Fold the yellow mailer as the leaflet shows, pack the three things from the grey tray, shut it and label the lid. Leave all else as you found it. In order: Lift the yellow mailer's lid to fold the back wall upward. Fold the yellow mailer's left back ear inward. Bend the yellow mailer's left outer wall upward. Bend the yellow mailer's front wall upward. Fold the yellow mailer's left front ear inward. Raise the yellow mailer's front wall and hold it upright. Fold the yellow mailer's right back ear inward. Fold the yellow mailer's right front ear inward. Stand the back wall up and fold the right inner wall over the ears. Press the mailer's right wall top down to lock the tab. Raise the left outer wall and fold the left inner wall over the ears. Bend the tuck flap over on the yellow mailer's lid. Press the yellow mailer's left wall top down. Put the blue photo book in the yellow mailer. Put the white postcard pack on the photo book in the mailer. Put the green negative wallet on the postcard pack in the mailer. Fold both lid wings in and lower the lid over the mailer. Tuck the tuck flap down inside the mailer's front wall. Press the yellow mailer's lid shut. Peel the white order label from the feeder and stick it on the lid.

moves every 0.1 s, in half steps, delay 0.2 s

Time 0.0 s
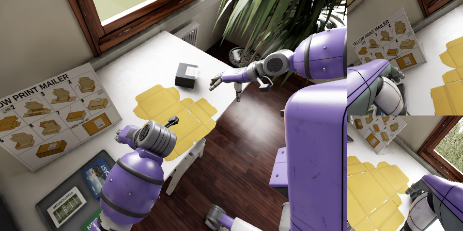C559 R558632356500600500414500551096t515488623i521606624m504606625r487607622e624540305 L475639303500600500586500449096t515512623i521394624m504394625r487393622e471609221

hold
R500494500e490486498 L500492500e509516504
R500478500e477462494 L500476500e524532510
R500462500e471442493 L500462500e539534516
R500456500e472438495 L500458500e546526515
R500460500e474440498 L500462500e550518516
R500472500e475454500 L500474500e550522516
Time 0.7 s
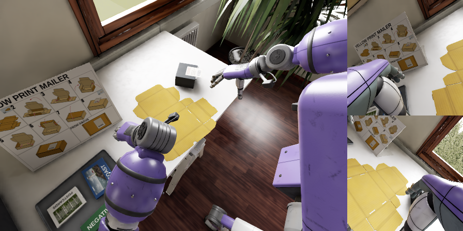C559 R558625356500600500414500551096t515488623i521606624m504606625r487607622e619530304 L475632303500600500586500449096t515512623i521394624m504394625r487393622e478615224

Re477474501 L500492500e544530515
R500500500 Le526524511
hold
hold
hold
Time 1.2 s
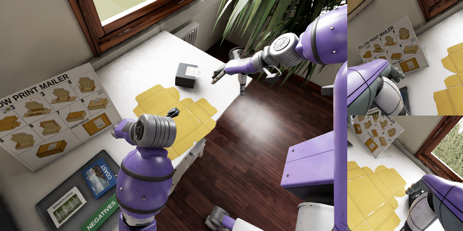C559 R558621356500600500414500551096t515488623i521606624m504606625r487607622e615523304 L475629303500600500586500449096t515512623i521394624m504394625r487393622e487620227

hold
B500497500
B499493501
B498488501
B497484501
B497479501
